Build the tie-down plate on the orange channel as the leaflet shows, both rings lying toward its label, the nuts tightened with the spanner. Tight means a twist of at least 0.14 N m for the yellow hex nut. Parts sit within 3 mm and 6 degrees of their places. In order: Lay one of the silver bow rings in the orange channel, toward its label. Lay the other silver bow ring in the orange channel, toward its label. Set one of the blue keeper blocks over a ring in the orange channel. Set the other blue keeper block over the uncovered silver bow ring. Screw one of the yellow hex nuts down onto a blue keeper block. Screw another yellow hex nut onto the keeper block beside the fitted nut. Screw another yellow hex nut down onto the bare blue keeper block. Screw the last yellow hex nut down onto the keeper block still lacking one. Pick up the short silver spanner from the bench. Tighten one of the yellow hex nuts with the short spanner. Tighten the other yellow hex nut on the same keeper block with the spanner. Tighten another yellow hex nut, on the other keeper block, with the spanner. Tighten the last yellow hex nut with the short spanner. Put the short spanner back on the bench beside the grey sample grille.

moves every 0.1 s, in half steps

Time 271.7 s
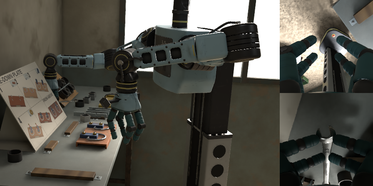C514 R396622683500600500458500591018t519482608i519517608m481511609r481490609e472565695 L492591498501600499431501572033t519525631i519475631m481475631r481525631e562518475

R580464518
R600466511499492498500
R616470502499484498500e583438586
R628470488499474498500e583402586
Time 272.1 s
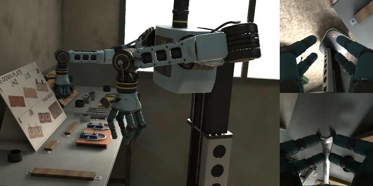C514 R410617686499600500455499589018t519482608i519517608m481511609r481490609e484560708 L492591498501600499431501572033t519525631i519475631m481475631r481525631e562518475

R633470475500466497500e569360574
R630474457499458496500
R619482442500452493500
R598492431500450493500
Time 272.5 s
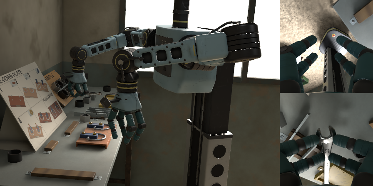C514 R428613681498600501440498580018t519482608i519517608m481511609r481490609e494536718 L492591499501600499431501572033t519525631i519475631m481475631r481525631e562518475

R576500424501450492500
R560504419502450493500
R551508418504452495500
R546508417503452498500
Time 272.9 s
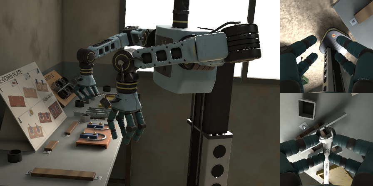C514 R442613667501600503417499556018t519482608i519517608m481511609r481490609e494539718 L492591498501600499431501572033t519525631i519475631m481475631r481525631e562518475

R545508415503452498500
R543506414504452499500
R543508414506450498500
R543508414506450498500
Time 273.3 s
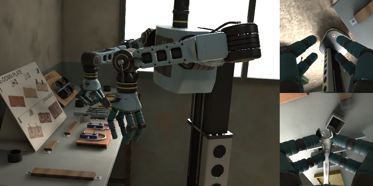C514 R449615653501600506405499531018t519482608i519517608m481511609r481490609e491557713 L492591498501600499431501572033t519525631i519475631m481475631r481525631e562518475

R543508414504452499500
R543508416504452499500
R542508419506454501500
R538512430504460502500
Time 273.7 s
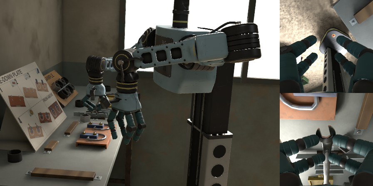C514 R455616641499600509400499507018t519482608i519517608m481511609r481490609e486570704 L492591498501600499431501572033t519525631i519475631m481475631r481525631e562518475

R530520443503468500500e478534457
R521532465500480500500e485514476
R511538482500490500500e492504489
R507534492
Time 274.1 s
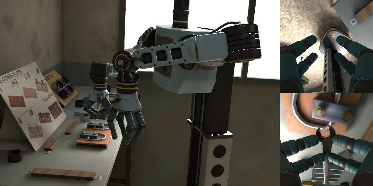C514 R460621631497599511401498489018t519482608i519517608m481511609r481490609e483574698 L492591498501600499431501572033t519525631i519475631m481475631r481525631e562518475

R507526492
R506516491
R506506491
hold
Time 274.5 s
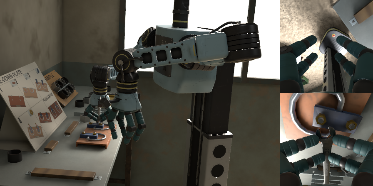C514 R460625630497599511401498489018t519482608i519517608m481511609r481490609e484576697 L492591498501600499431501572033t519525631i519475631m481475631r481525631e562518475

R503498498
hold
hold
R503500500500502500500
R504502499499506498500
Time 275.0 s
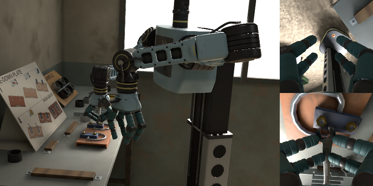C514 R460625629497599510401498489018t519482608i519517608m481511609r481490609e483576697 L492591498501600499431501572033t519525631i519475631m481475631r481525631e562518475

R505502496
R505502494
R507500492
R506500491
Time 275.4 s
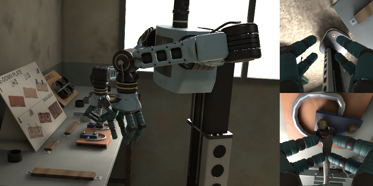C514 R461625628498599510400499491018t519482608i519517608m481511609r481490609e484577696 L492591498501600499431501572033t519525631i519475631m481475631r481525631e562518475

hold
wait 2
R501498502
hold
hold
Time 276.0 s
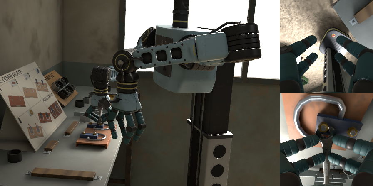C514 R461625627498599510400499491018t519482608i519517608m481511609r481490609e483577695 L492591498501600499431501572033t519525631i519475631m481475631r481525631e562518475

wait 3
R500500503
hold
hold
Ri500486490m500484485r500516485
hold
R501498502
R502498499
R504498495
R506500491
R505500489
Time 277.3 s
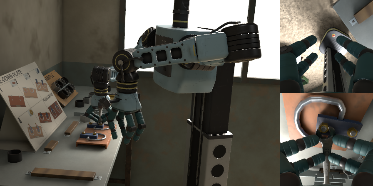C514 R462625627498599510400499491018t519482608i519517608m481511609r481490609e483578695 L492591498501600499431501572033t519525631i519475631m481475631r481525631e562518475

R507500492500510500500
R508498497500524500500
R512498499500538500500
R512498499500546500500e499502498
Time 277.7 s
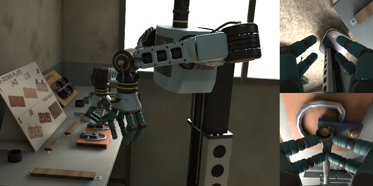C514 R463625626499599510400499499018t519482608i519517608m481511609r481490609e484579693 L492591498501600499431501572033t519525631i519475631m481475631r481525631e562518475

R512498499500550500500e496496501
R512498499500550500500e497498500
R512498499500550500500e497498500
R510498497500550500500e493494500
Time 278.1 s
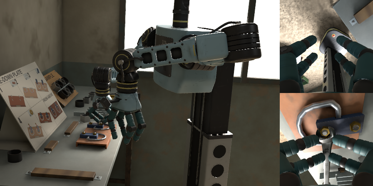C514 R465625626502599510405499530018t519482608i519517608m481511609r481490609e483579693 L492591498501600499431501572033t519525631i519475631m481475631r481525631e562518475

R510498497500550500500e494496499
R511498495500550500500
R509498496500542500500
hold
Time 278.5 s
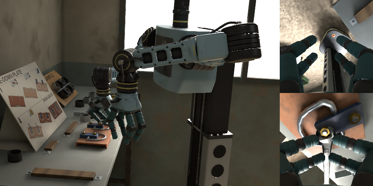C514 R466625625504599509415499552018t519482608i519517608m481511609r481490609e483579693 L492591498501600499431501572033t519525631i519475631m481475631r481525631e562518475

hold
hold
hold
R502498499500514500500e494494502
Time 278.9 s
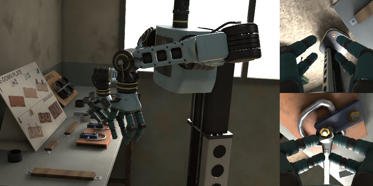C514 R467625625505599509419499558018t519482608i519517608m481511609r481490609e484580693 L492591498501600499431501572033t519525631i519475631m481475631r481525631e562518475

R505498496500524500500e490490503
R506498495500534500500
R506498495500534500500
R505498496500526500500
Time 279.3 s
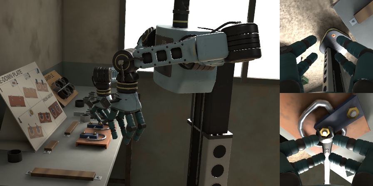C514 R468625624506599508427499568018t519482608i519517608m481511609r481490609e483579693 L492591498501600499431501572033t519525631i519475631m481475631r481525631e562518475

hold
hold
hold
hold
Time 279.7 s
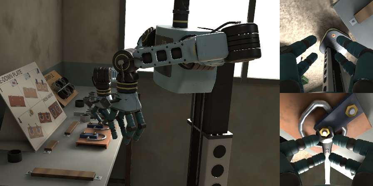C514 R468625624507599508432499574018t519482608i519517608m481511609r481491609e483579693 L492591498501600499431501572033t519525631i519475631m481475631r481525631e562518475

R498500501500496500500
R498500501500490500500
R500500503500488500500
R500498503500490500500
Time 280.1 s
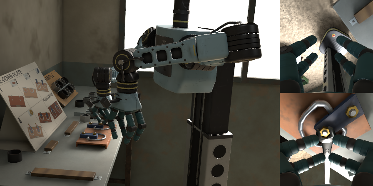C514 R468625624506599508429499570018t519482608i519517608m481511609r481491609e483579693 L492591498501600499431501572033t519525631i519475631m481475631r481525631e562518475

R502498506
R504498509
R511496519
R515488527
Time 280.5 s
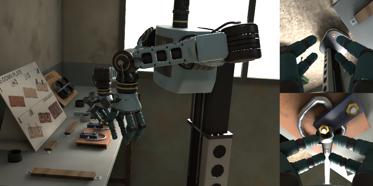C514 R468625626506599508428499569018t519482608i519517608m481511609r481491609e483578695 L492591498501600499431501572033t519525631i519475631m481475631r481525631e562518475

R513466528500498500500
R504446522500494500500e487466522
R486450518500482500500e475458516
R467470516503468500500e473462510
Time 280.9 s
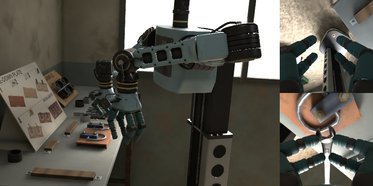C514 R468618629505600508424499565018t519482608i519517608m481511609r481491609e482573699 L492591498501600499431501572033t519525631i519475631m481475631r481525631e562518475

R455488516503458500500
R449496515500454500500
R447500516500452500500i500486491
R450502517500454500500
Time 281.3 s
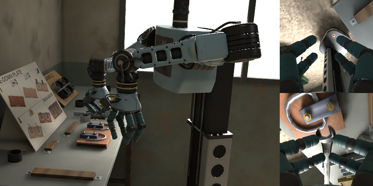C514 R461617631503599510411499545018t519482608i519517608m481511609r481491609e479568699 L492591498501600499431501572033t519525631i519475631m481475631r481525631e562518475

R456508515501458502500
R465516510501466502500
R478528507501478502500
R490534503
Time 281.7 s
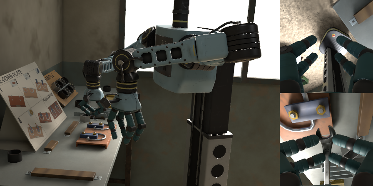C514 R454620633501599511403498525018t519482608i519517608m481511609r481491609e478567700 L492591498501600499431501572033t519525631i519475631m481475631r481525631e562518475

R498534497
R502526493
R503516490
R502506489
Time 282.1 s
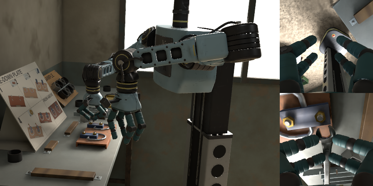C514 R453625632501599511403498524018t519482608i519517608m481511609r481491609e479569698 L492591498501600499431501572033t519525631i519475631m481475631r481525631e562518475

hold
hold
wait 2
R503500500498504501500
R505502496498506501500
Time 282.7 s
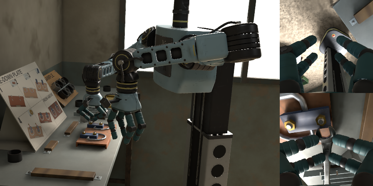C514 R453625631500599511403498525018t519482608i519517608m481511609r481491609e478570697 L492591498501600499431501572033t519525631i519475631m481475631r481525631e562518475

R505502494498506501500
R504500492
R501500492
R500498490
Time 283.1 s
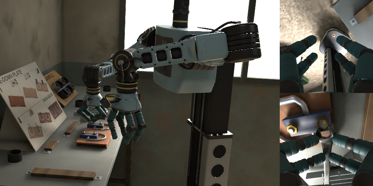C514 R454625630500599510404497527018t519482608i519517608m481511609r481491608e478571697 L492591498501600499431501572033t519525631i519475631m481475631r481525631e562518475

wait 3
Ri500486490m500483484
hold
hold
R502500496
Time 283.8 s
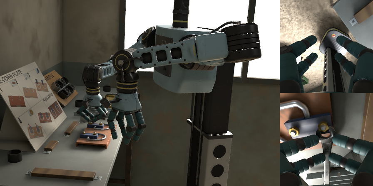C514 R454625629500599510404497527018t519482608i519517608m481511609r481491609e478571696 L492591498501600499431501572033t519525631i519475631m481475631r481525631e562518475

R501500492
R502500489
R502498489500504500500
R504498492500516500500
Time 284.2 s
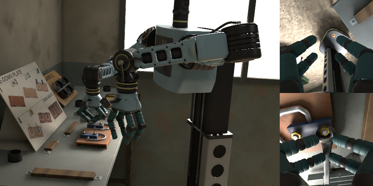C514 R454625627500599510404498528018t519482608i519517608m481511609r481491609e477572694 L492591498501600499431501572033t519525631i519475631m481475631r481525631e562518475

R508498497500530500500
R510500497500540500500
R510500497500546500500
R512500496500548500500
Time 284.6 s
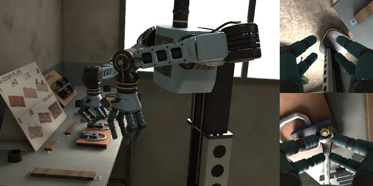C514 R455625626502599510411498546018t519482608i519517608m481511609r481491609e478574693 L492591498501600499431501572033t519525631i519475631m481475631r481525631e562518475

R511498495500548500500
R511498495502548499500
R511498495500548497500e501508494
R510500493500548500500
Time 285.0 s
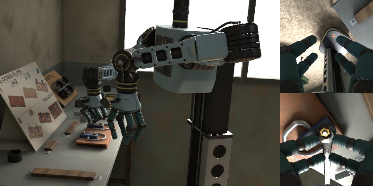C514 R457625625506599509429498571018t519482608i519517608m481511609r481491609e479576692 L492591498501600499431501572033t519525631i519475631m481475631r481525631e562518475

R508500494500548500500
R507500492500548500500
R507500492500546500500
R505500494500534500500
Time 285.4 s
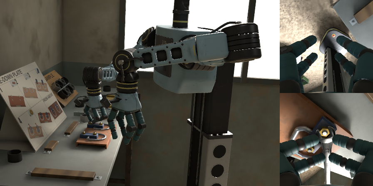C514 R458625624507599507450498586018t519482608i519516608m481511609r481491609e480578692 L492591498501600499431501572033t519525631i519475631m481475631r481525631e562518475

hold
hold
hold
hold
R501498502500496500500
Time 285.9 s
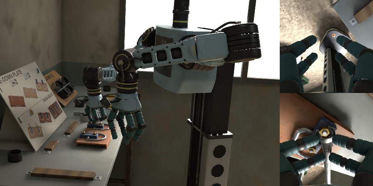C514 R458625624508599507454498589018t519482608i519516608m481512609r481491609e480578691 L492591498501600499431501572033t519525631i519475631m481475631r481525631e562518475

R500498503500490500500
R500498503500486500500
R500500503499488498500
R501500504
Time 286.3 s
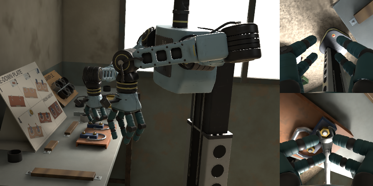C514 R458625624507600507448498585018t519482608i519517608m481512609r481491608e480578692 L492591498501600499431501572033t519525631i519475631m481475631r481525631e562518475

R505500506m500483483r500515486
R512498513
R519496519
R520480520
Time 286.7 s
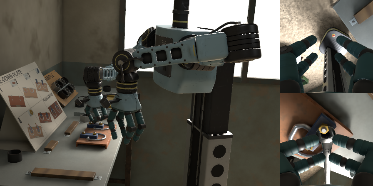C514 R459625625508599507447498585018t519482608i519517608m481512609r481491608e481577693 L492591498501600499431501572033t519525631i519475631m481475631r481525631e562518475

R517462517502498499500
R511452505502490499500e482478506
R506456488502478499500e467476492
R501470474500468500500e459478478
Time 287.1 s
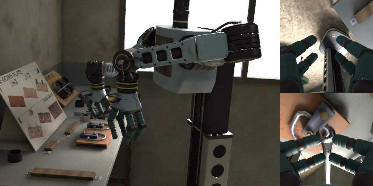C514 R461619626507599507443498582018t519482608i519517608m481512609r481491608e479574695 L492591498501600499431501572033t519525631i519475631m481475631r481525631e562518475

R498484464500460500500e458484469
R496494458500456500500e456484463
R497498455500454500500e456486460
R495500456500452500500e462490458
